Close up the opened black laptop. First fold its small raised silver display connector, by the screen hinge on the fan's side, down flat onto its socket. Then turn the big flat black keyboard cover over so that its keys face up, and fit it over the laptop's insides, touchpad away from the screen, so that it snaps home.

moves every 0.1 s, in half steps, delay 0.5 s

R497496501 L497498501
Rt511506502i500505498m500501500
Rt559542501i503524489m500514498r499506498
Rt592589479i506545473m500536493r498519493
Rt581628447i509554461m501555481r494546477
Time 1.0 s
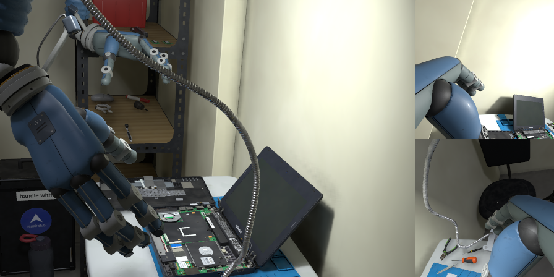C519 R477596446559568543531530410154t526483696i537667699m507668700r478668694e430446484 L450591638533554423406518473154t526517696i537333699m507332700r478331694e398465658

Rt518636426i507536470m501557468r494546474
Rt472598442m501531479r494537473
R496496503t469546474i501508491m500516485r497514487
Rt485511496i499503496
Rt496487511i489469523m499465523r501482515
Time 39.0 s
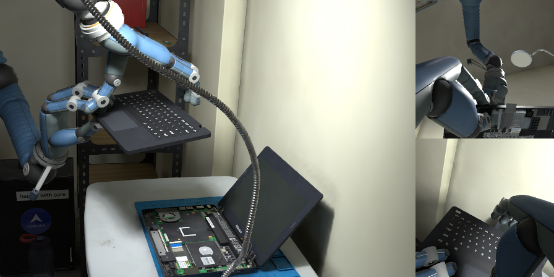C519 R465589540497598517587494549154t526458678i537693678m507695678r478696673e409422498 L444594542590468471537591516000t527435697i538410699m508414699r478416693e339606652

Rt501502505i500493507m500493507r500493507
Rt500512511i500488511m500488511r500488511
Rt500512510i500487511m500488511r500488510
R497498501t500507506i500486510m500487510r500487510
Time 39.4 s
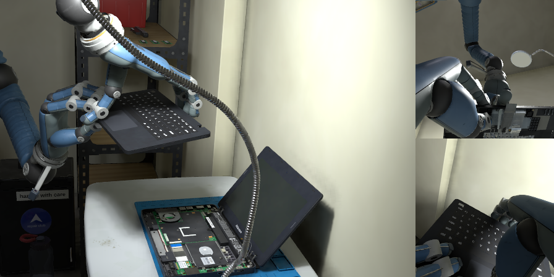C519 R465595541497599516587494549154t526455677i537695678m507695679r478696673e413428504 L443594542590468471537591516000t527435697i538410699m508414699r478416693e339606652

Rt500501501i500495502m500499499r500499500
Rt500511504i500489503m500497498r500497501
Rt500526509i500484503m500495497r500495502 Li498524490
Rt500530511i500480506m500492501r500496502
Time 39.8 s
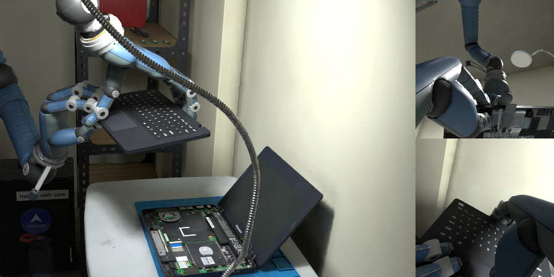C519 R465595541497599516587494549154t527460683i537688685m507687688r478688681e413428505 L443594542590468471537591516000t527435697i538411699m508414699r478416693e339606652

Ri500478508m500488504r500495502
Rt498533509i500475510m500486505r501494502
hold
Rm500488503
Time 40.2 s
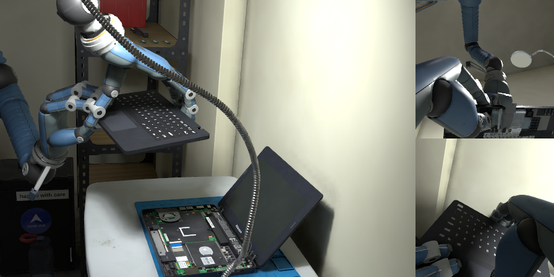C519 R466595541498599516587494549154t527463685i537684688m507683689r478684684e413428505 L443594542590468471537591516000t527435697i538410699m508414699r478416693e339606652

hold
hold
L501496503500498500500t498484495i500514495m500506497r500502499
Lt500499500i500501500m500501500r500501500
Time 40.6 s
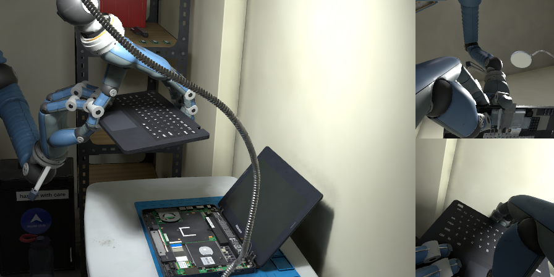C519 R466595541497599516587494549154t528465686i537683689m507681691r478683685e413428505 L443594542590468471538591516000t526435696i536410699m508414699r478416693e339606652

Lt500501500i500499500m500499500r500499500
Lt500503500i500498500m500497500r500497500
L501496503t499503499i500497499m500496499r500496500
Rt497532509m501487503 Lt499508500i500493500m500491500r500489500
Lt499512500i500492500m500490500r500487500
Lt500512501i501496500
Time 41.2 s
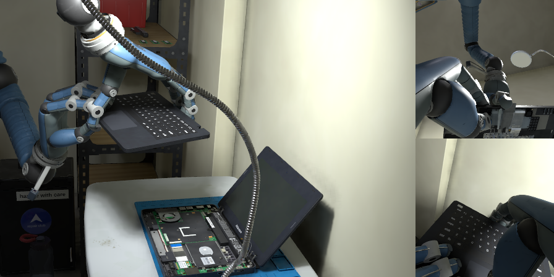C519 R466595541497599516587494549154t528466686i537684688m507682691r478684685e413428505 L443594542590468471537592516000t527435697i536409699m507414699r478416693e339606652

Lt500506501i501499500
Lr500498501
L487498495t500507500i500492500m500492500r500491501
L467500485t500514500i500485500m500484500r500485500
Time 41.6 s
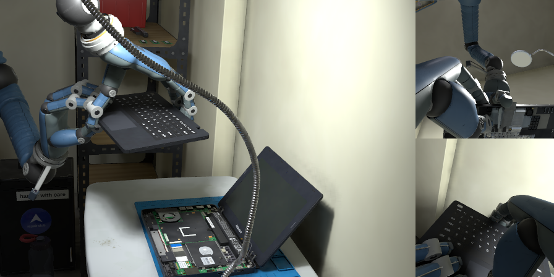C519 R465595541497599516587495549154t528466686i537684689m507682691r478683685e413428505 L443594542590468472537591516007t527440697i536405699m507408699r478411693e339606652

R505506496 L443502471r500486500
R521528486t496532510e535536498 L423504461
R539554473498502499500e555560494 L423504458
R553576462498506499500e569580493 L439504466
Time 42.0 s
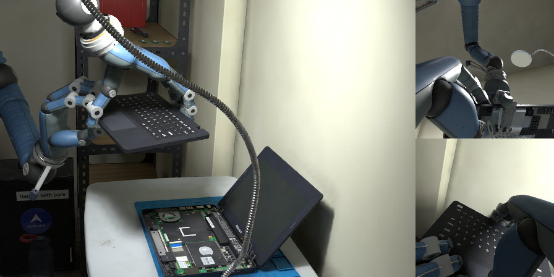C519 R465595541497599516587494549154t527466686i537684689m507682691r478684685e413428505 L443594542590468472537591516024t526451698i537401699m507401699r478400694e339606652

R562586458498508499500e569590493 L463504481
R564590454496510498500t499534510m501488503r500495502e567594496 L481502493
R563590456496512498500e562598502 L492502498
R560590457496512495500e557600507 L496502503
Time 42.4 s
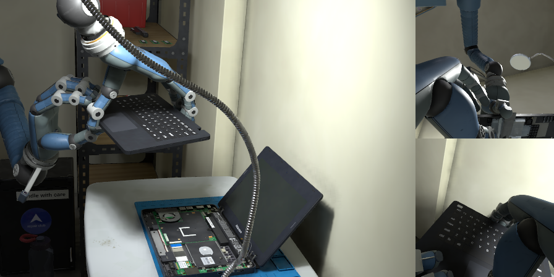C519 R466597540498599516587494549154t527466686i537684689m507682691r478684685e415430505 L436594538591468472537591516052t526464698i537386699m507386699r478385694e336608651

R559592456496514495500t500534510
R558594458494514495500
R554598460494516495500
R550600465494518495500
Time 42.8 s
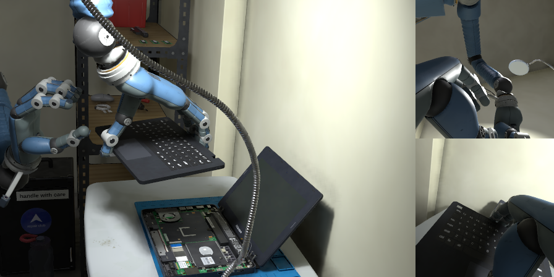C519 R476611533497599515589496546154t525465686i537683689m507681691r478684685e426443502 L428596534591469472537592517053t526465698i537386699m507385699r478385694e332610649

R539594473494518495500t501534510i499475508m500488503
R524574483494516495500
R511546492
R501520498496506495500
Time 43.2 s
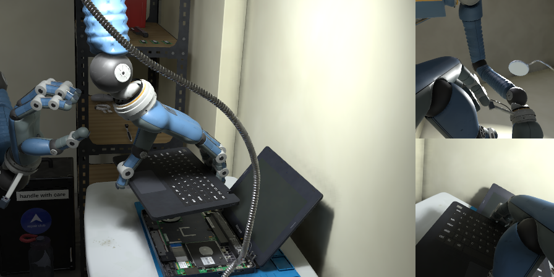C519 R487628526498599514592497540154t525465686i538683689m508681691r478684685e435459501 L428596534591468472537591516053t526465698i537386699m507385699r478385694e332609649

hold
hold
hold
hold
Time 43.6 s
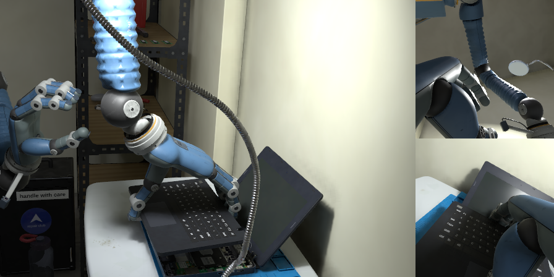C519 R495644520499599511595497531154t526465686i537683689m507681691r478683685e440475504 L428596534591468472537591516053t526465698i537386699m507385699r478385694e332609649

R500506500500500496500
R502516501502500492500
R502526501501502489500
R501526503501502489500
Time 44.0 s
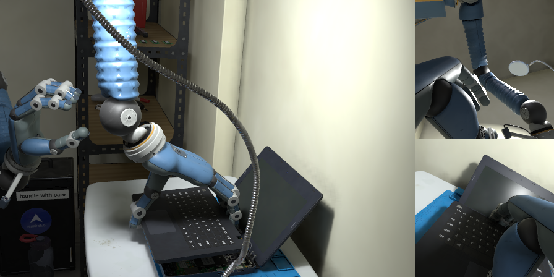C519 R495647520501599510596496529154t527465686i537683689m507681691r478683685e441478507 L428596534591468472537591516053t526465698i537386699m507385699r478385694e332609649

R499524502502502492500
R499518502502500492500
R497512501
R499506502t501527510i499482507m500491502r500497501
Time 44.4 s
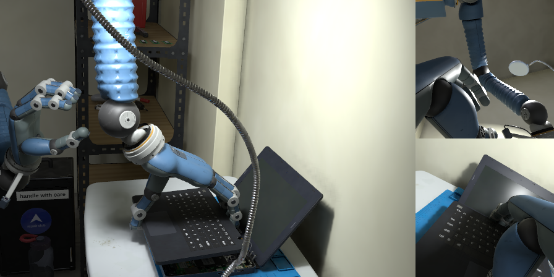C519 R495649519503599510596494529154t527465686i537683689m507681691r478683685e441480508 L428596534591468472537591516053t526465698i537386699m507385699r478385694e332609649

Rt500508504i500494503m500497501r500499500
Rt498500499i500501499m500501499r500501499
Rt503498498i500502498m500502498r500503498
Rt499497498i500503497m500503497r500504497
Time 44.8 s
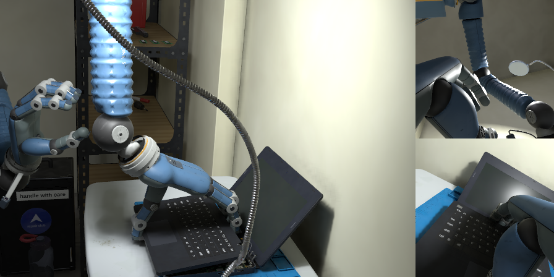C519 R496654520509599512595488528154t527465686i537683689m507681691r478683685e442488509 L428596534591468472537591516053t526465698i537386699m507385699r478385694e332609649

Rt495496498i500503497m500504497r500504497
Rt496494496i500507493m500509492r500507493
Rt497495496i500505495m500508493
Rt502497498m500505496
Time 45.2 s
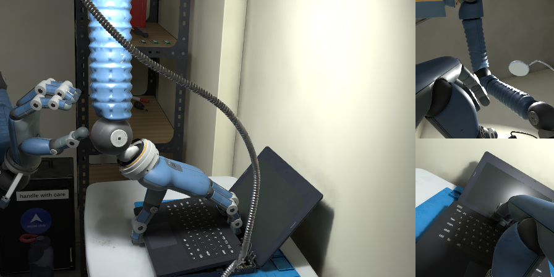C519 R496655520509599512595488528154t527463686i537685688m507682691r478684684e442488509 L428596534590468472537591516053t526465698i537386699m507385699r478385694e332609649

Rt502500500r500501499
Ri500499500m500499500
R498490495498500495500m500499500
R500484487497500489500
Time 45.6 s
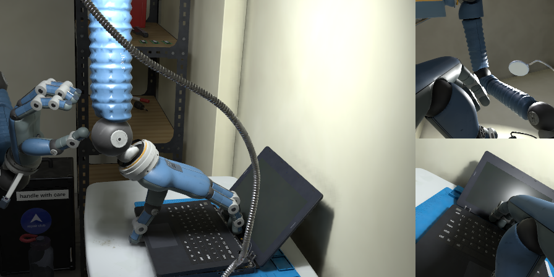C519 R497655520509599512595488528154t524459683i537689684m507688686r478689680e442489510 L428596534591468472537591516053t526465698i537386699m507385699r478385694e332609649

R502478479495500484500
R503478477494500481500e496512525
R502480479493502483500
R501484485493500487500
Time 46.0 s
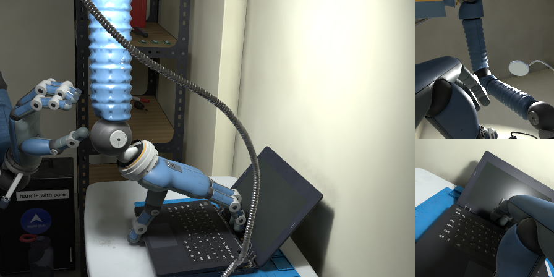C519 R497655520510599511595487528154t526458682i538691681m507692682r478693676e442489510 L428596534591468472537591516053t526465698i537386699m507385699r478385694e332609649

hold
R499494497497500496500
hold
hold
